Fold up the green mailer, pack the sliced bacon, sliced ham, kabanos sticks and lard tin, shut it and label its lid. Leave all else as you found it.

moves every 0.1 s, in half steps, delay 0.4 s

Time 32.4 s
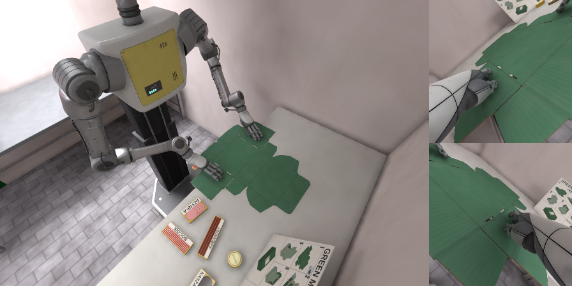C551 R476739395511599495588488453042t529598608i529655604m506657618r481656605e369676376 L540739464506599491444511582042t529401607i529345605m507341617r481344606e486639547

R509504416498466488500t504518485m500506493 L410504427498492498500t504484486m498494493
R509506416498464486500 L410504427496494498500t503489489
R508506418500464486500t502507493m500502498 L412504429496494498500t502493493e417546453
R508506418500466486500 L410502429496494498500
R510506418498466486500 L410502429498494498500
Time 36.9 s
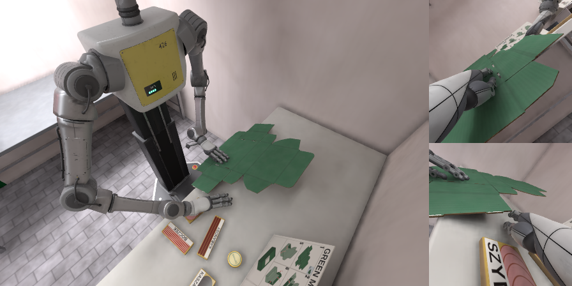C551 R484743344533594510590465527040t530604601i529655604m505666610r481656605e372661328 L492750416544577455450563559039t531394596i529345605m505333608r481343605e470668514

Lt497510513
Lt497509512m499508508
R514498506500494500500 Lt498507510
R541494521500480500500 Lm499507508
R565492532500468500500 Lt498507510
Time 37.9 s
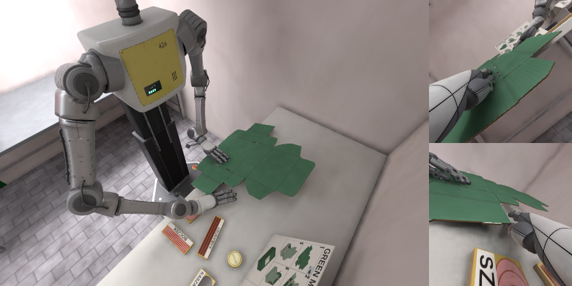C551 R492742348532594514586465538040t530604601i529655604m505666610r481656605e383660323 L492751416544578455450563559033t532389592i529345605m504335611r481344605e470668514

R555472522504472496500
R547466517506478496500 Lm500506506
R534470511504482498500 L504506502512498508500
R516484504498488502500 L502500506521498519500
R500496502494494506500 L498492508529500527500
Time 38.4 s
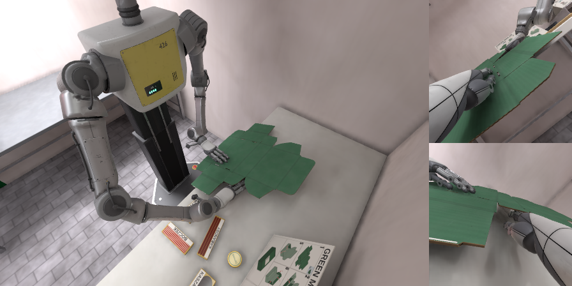C551 R510739356527593524569465563040t530604601i529655604m505666610r481656605e410656317 L492751416544577455450563559034t532390593i529345605m504334610r481344605e470668514

R492500504492498508500 L498490508531500529500m500508509
R490500506490500508500 L498490506531500531500
R490500504490500508500 L500492504533500533500t498506507e386480497
R492500504492500506500 L502492502533500533500i500501500e357480470
L508492502531500531500m502510512r501502502e367486454
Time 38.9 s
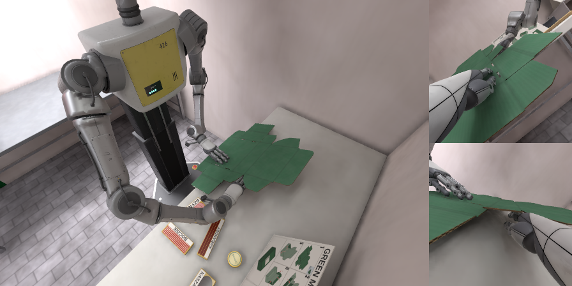C551 R517734359523593528560464572040t530604601i528654605m505666610r481656605e422651315 L490749417539584462445554564038t531392596i529345604m504332607r481343604e466666518

Ri504502498 L508496500529496535500t499503504m503511512
Ri505502497 L500498498527492535500t499502503i500501502m502512514
Ri506503497 L500498498537502527500r497504505
L504498502541504531500t500500499m499514516
R500494508498498500500 L504500502537502533500t501498497m500515517r500505505
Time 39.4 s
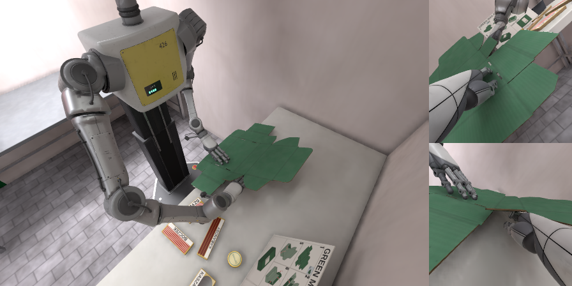C551 R515735359517596521563473573039t530604601i526653606m505666610r481656605e424647312 L489744420522596481439528574044t530397602i529345603m503330604r482342604e444660520

R488486512492498506500 L500508502529502527500t501497497i501502502m501516518r500505506
R480476515486498510500i504504495 Lm501517518r500505506
R475470517484498510500i504504494 Li501502502m502518519
R477474517488500510500i504504494 Lm502519519r501505505
R486484514494500506500 Li502502502m503519519
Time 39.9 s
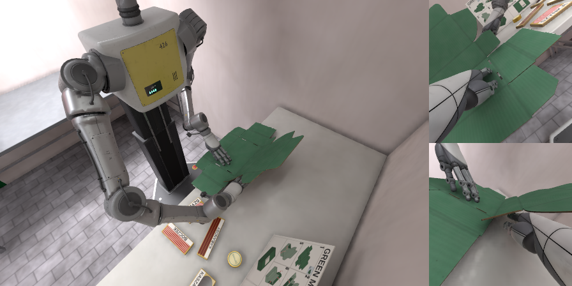C551 R515735359516597520563475574039t530604601i529653608m505666610r481656605e424646311 L488739421503600497433504574045t530398603i528344603m504329603r481342603e448661520

R494492506498498502500i503504494 Lt500502502r502504504
Lm503520520r502504505
Ri503504493 L496520508514500514500t500501501m504521520r502504505
Ri503504493 Li501501502m504522521
Ri503504492 Lr502503504
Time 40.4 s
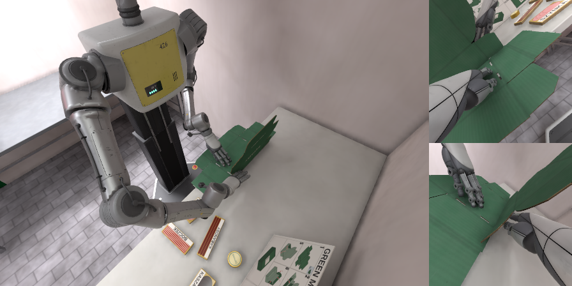C551 R510730361507599509565488575039t530604601i529654606m505666610r481656605e432633303 L488739420500600501434500575040t531395601i528345605m503331606r480344605e451662519

R494496506502498500500i504505491 Li501501501m504523521
R484494514504500506500i504505491 Li501500500m504524521r502503503
R473492523506504512500i503505491 Lm504524522r502504504
R469496531508506514500i503502495 Lt500499499m504525522
R469502535510510512500i503501497 Lr502502502
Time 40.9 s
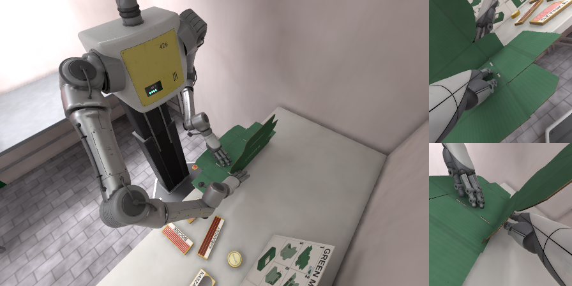C551 R510730362507599509565489575040t530604601i529656604m505666610r481656605e433632303 L488738420500600501433500574041t530396602i529346605m504332607r480344606e451662519

R471504537510512508500i504500500 Lm504525522
R471510545510510508500i502499502 Li499500500m504525522
R470516551506510506500i498497506 Li499499499m505526523r502501501
R475518549504508506500t501502498i497497506 Li499499499
R481516539500502504500i497498505 Lt500501501i500499499m506527523
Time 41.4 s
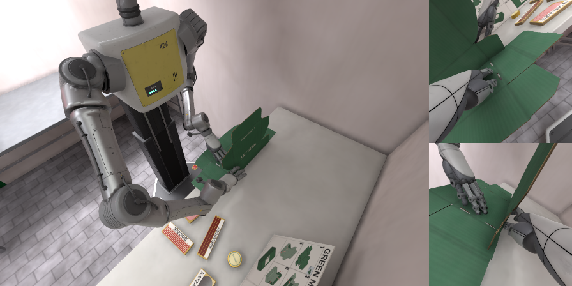C551 R504729366498599514571491570044t530603603i530659595m505666610r481656605e434629302 L488738420500600500433500574040t530395601i530345605m504333608r481345607e450662520

Ri499498504 Li500499498m507528524r502501501
Rt500501498 Li500501500r499499499
Rt500499500 Li500501501r499498498
L502524504
Rt500499501 Lr499499499
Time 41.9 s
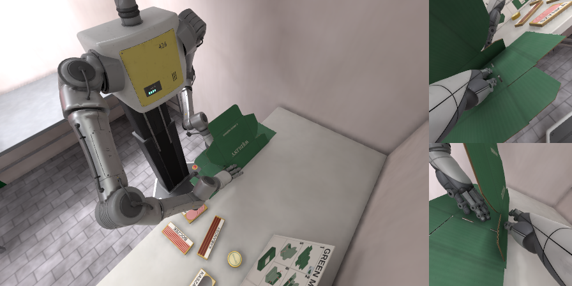C551 R498732374496597522579490561040t531605600i530657601m505666610r481656605e430634303 L487738420501600499433501574039t531395600i529344604m504335610r482345607e449662520

hold
Rt500499502
Lm504524520
hold
Rt499498503
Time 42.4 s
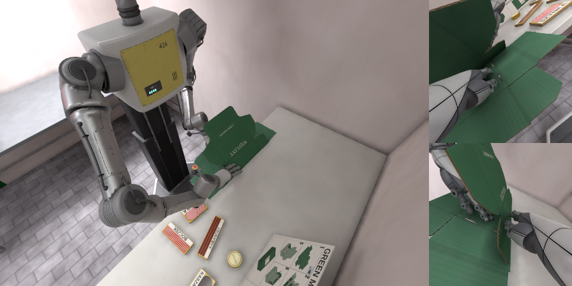C551 R498732376495598520578491562038t531607597i529655604m505666610r481656605e432633303 L487738421501600499433501574040t530395601i529345604m505335611r481344605e449662520

R504498494498496498500t499497504
R515492476496490496500t499496505
R525488459492484494500t499495506 Lm503523519
R531488453488480490500t499495506e506488494
R535490455486484488500
R535496461486494488500
R535504465488504490500t500501500i500499501
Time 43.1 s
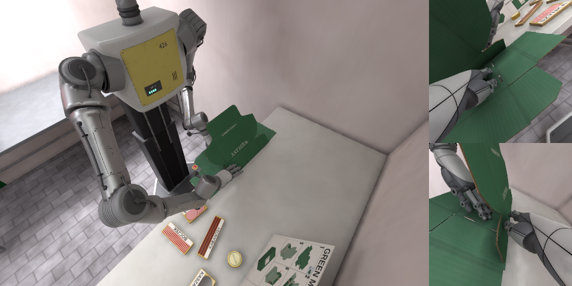C551 R500731372496598518575491566039t531606599i529655604m505666610r481656605e433632303 L487738421501600499433501574040t530395601i529345604m505335611r481343605e450662520

R535516465492508492500t501502497
R533520469496508496500t501503497
R519514483t500501499
Rt501504495 Lm504522519
Rt500501499
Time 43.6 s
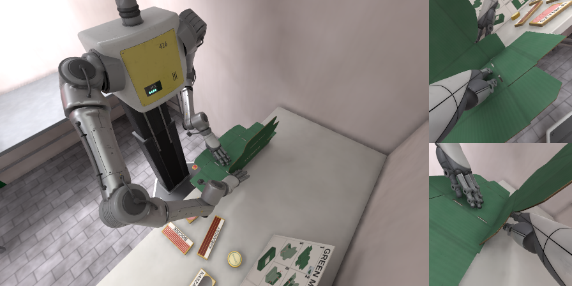C551 R509730361505600508569491572043t530602604i529655605m505666610r481656605e434630302 L487738420501600499433501575040t530395601i529345604m505335610r481343605e450662520

R500500500
R492500496500504500500 L504516502
R465500479500514500500 L508494498
R435498464500522500500 L508474502516502514500
R419496456500526500500 L495470526512508512500
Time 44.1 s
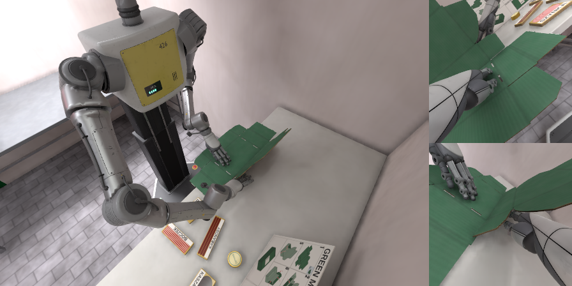C551 R513732358506600507571491570039t531605600i529655605m505666610r481656605e434633304 L487738420501600499433501575040t530395601i529345604m505335610r481343605e450662520

R417496457500528500500 L478478555506514508500m500516512
R419496462500528500500 L465492585500518502500m499509506
R419496466500526500500 L459502599496520500500m499504502
R419498468498526500500 L455506605494520498500m498497498
R419502482498526500500 L457508603494520498500m498494496e478416569
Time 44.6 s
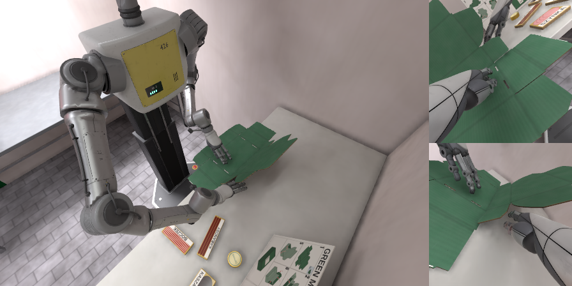C551 R500732350507600506581491557039t531605601i529655605m505666610r481656605e422631298 L488733423497600503436496577032t530395601i529345604m509351626r481343605e453661522

R421504524500520500500e448500498 L457508601494520496500m498488491e462418555
R426506562500516502500 L457508599492520496500m498487489e439420538
R430506580500514502500 L457508601492520498500m499489490e409424515
R435506582498510502500 L459518595494518498500m499490490
R449506585 L468546571494512496500
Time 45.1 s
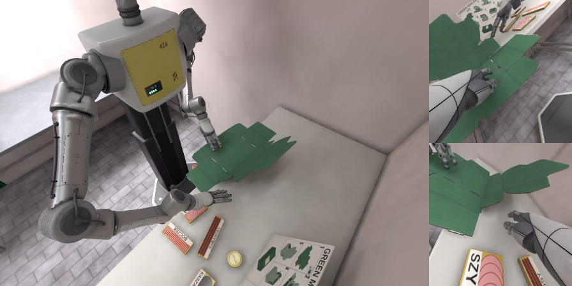C551 R479732343508600503593491536039t531605601i529655605m505666610r481656605e400628293 L477733447500600498450502587031t530396601i529345604m506352626r481343605e449643542

R480508581500496502500 L481572543496508498500m500496496e440528444
R532508569500482502500 L500582512
R578506556500470502500e612506511 L518574489
R599504551500464500500e632494514 L537546469
R598502553500464500500 L547516459
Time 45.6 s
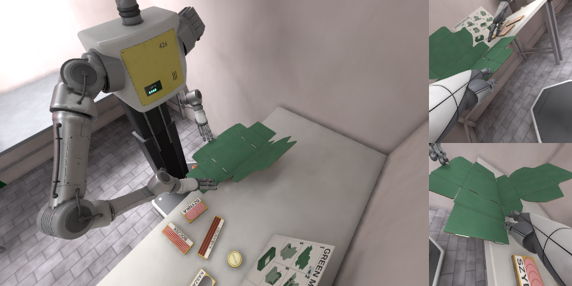C551 R463733363508600502596492528039t531605601i529655605m505666610r481656605e395633296 L468740469503600491464509593040t530395601i529345604m504335611r481344605e427627543

R592500557500470500500r500500501 L547500455502500500500
R586500561500478502500 L541498459
R580504564500484502500m500499500e605500549 L525498475m497498497
R570510560500490500500m500499500r500498502e587506551
R545526539r500497503 Lm496499498
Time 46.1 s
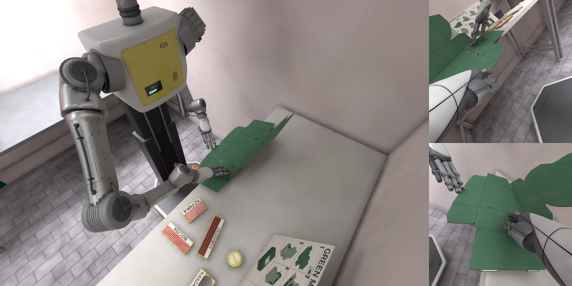C551 R483735378507600504585492552039t531605601i529655605m505666610r481657604e420636301 L475752463503600492465509593039t530395601i529345604m507336612r481344605e430640535

R521540521m500499502r499498502 Lm496499499
R506546508m500500501 Lm496500501
R502542504 Lm496500501
R500528502t500498502m500497503 Lr501502502
R496522500496500506500t499497504 Lm498500500
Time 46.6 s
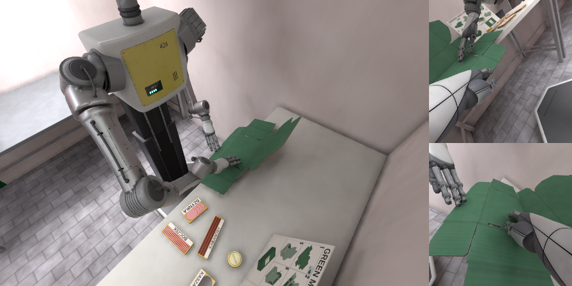C551 R500738392507600505579491561039t531605601i529655605m505667608r481657605e442638312 L479752459504600491465510593040t530395601i529345604m506334609r481343605e438643537

Rt499495506m500495507r501498502 Lm499500499r501502502
R498516500t498494508m501496506r501497503
Rt498493509i500497503m501493508 L500496502m499501501
Rt497490512i500497504r501496504 L492476508m499502502
Rt497489513m501493508 L488458512r500502502
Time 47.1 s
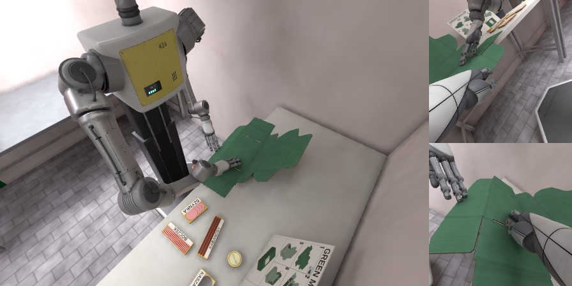C551 R501743393510599507579488560037t532611593i529657602m504670604r480658603e436646316 L479752459504600491465510593041t530395601i529345604m503333609r481343604e438643536

Rt497489514r501497504 L492448510m499502502
Rm501492508r501498503 L498446504m500502503r500499500
Rt497488514m501494507r501498503 L504444496m501500501
Rt497488514m501492508 L512446488r500499499
Rt497487515m502493506 L521452481m501499499
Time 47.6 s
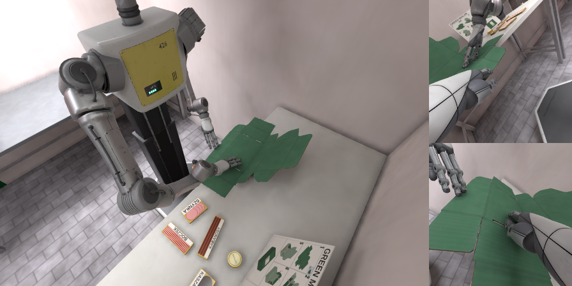C551 R501742393511599507579487560037t532608595i529655604m504668607r481656605e435646316 L477746460504600491465509593040t530395601i529345604m503334609r481345606e438640540

Rm502492507 L527458473
Rt496487515m502495504 L533466469r500501500
Rt496486516i500499500m502493505 L537476465r500501500e584510507
Rt496485516m502496504 L539486463r499496495e582518496
Rt496484517r501498502 L539496461e572524490
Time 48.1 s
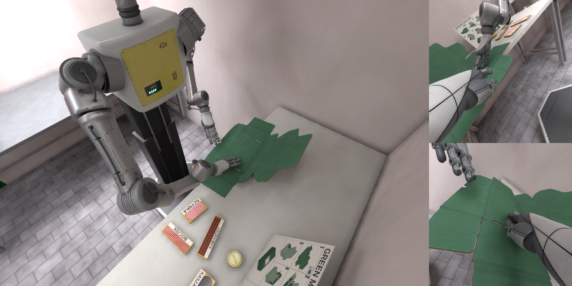C551 R501742393511599508579487560037t531608596i529655605m504668608r481656606e435647316 L480733458503600492465508593040t530395601i529345604m504335611r482346609e450632550

Ri500498502m501493508 L539506461
Rt495482519r501498502 L537516463
Rt495482519i500498503m501492509 L535526465r500501500
Rt496487515m501492509 L529526471
Rt497490514m501492509 L514516484r500497496
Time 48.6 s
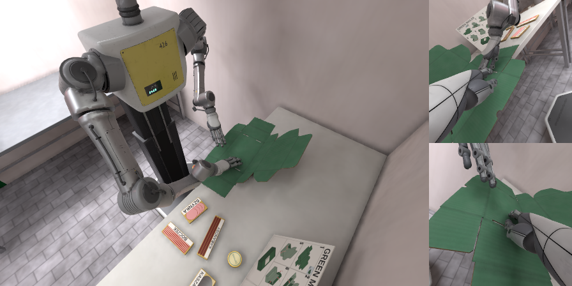C551 R501742393510599508579487561038t531607595i529655604m505667606r481656605e435646316 L490729449503600492465508593040t530395601i529345604m504334610r481346609e470636550

Rt498492512i501499501m501492509
Rt498493511m501492510r501499501
Rt497490513i501499501
Rt497491511m501490511 L500500500
Rt498493510m501490511
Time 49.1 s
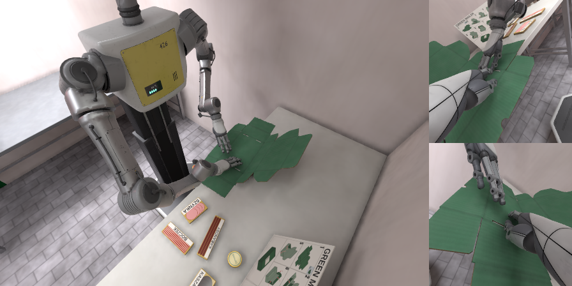C551 R502742393511599508579487560038t531606596i529654605m505667608r481656606e435646316 L496734442503600492465508593040t530395601i529345604m504334610r481349611e479644544

Rt498493509m501489512
Rt498494509 L494494506
Rt498493508i500499502m501488513r500498502 L477478523
Rr500498503 L459466541
Rt498492509m501487514 L446474550
Rt498494508i501500500 L444492552
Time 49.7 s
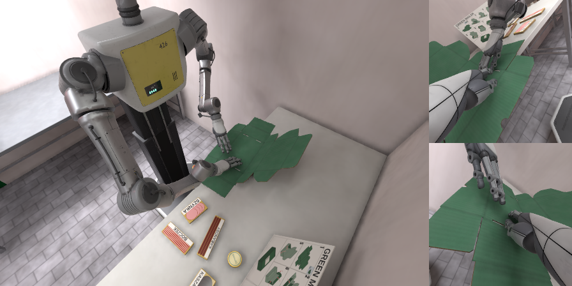C551 R501742393511599508578487561037t532609595i529655604m505668607r481656605e435647316 L496734442503600492465509593040t530395601i529345604m504334610r481347610e479644544

Rt498493510 L444512552
Rt498493509r500499502 L453524545
Rt498495508 L473518527
Rt499496506i499500500m500486514r500499501 L492506508
Rr500498502
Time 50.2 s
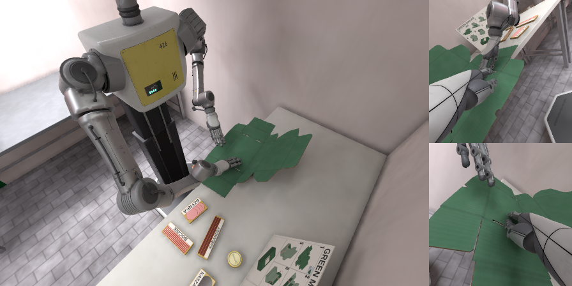C551 R501743393511599507578487560038t532608595i529655604m505668608r481657605e434647316 L486729452503600492465509593040t530395601i529345604m504334610r481347610e465635551

Rm500485515
Rm500484516r500499501
Rm500483516 L500500500
Rm500483517r500498502 L502502502
Ri500499500m500482517
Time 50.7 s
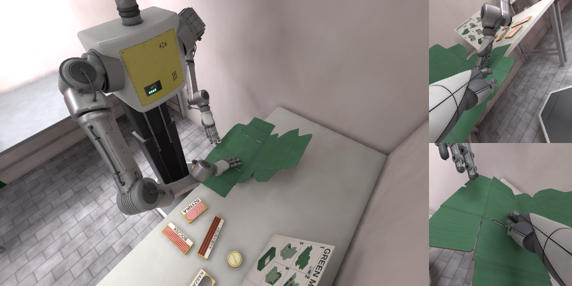C551 R501743393511599507579487560037t532609595i529656603m505668607r481657605e434647316 L480732458503600492465509593040t530395601i529345604m505334610r482347610e452632550

hold
Rt499496506i500498501m500481518
hold
Ri500500501m500481518
R494500498t499495505i500499502 L488482510
R492476496t499496505m500480518 L473454525
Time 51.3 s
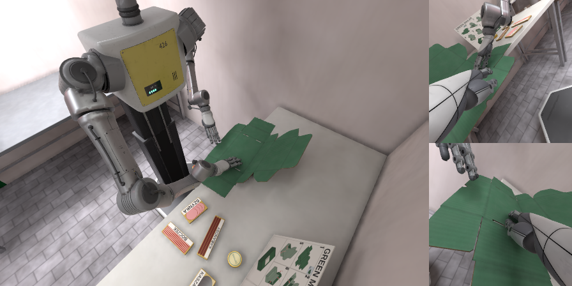C551 R501742393511599507578487561037t532609595i529655604m505667608r481656605e434647316 L480732458503600492465509593040t530395601i529345604m505334610r482347610e452632550

R476462483494504512500t499495505i500500501m500481517r499500500 L481434517502504500500e525444537
R457460471496510510500t500499502i500501499r500501499 L504426496504506500500
R437470458496516506500m500494505e475460453 L525424477506508502500
R426480448498518504500m500507494r500501499e443478454 L531424469508508504500
R416488443500520502500i500499500m500514488e417490455 L533426465508508502500
